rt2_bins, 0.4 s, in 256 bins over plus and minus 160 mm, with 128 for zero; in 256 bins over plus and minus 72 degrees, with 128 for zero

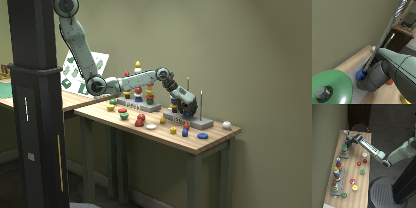R 560 -374 59, 30 12 -95, 23 -97 -5, 26, tips 20 24 149, 20 85 150, 8 54 76, -13 51 67. Camera -1237 -1545 738, 76 59 -28, 61 -79 0

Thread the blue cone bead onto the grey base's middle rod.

0 128 128 126 128 128 128 231 128 128 128 128 128 128 128 128 128 128 128 128
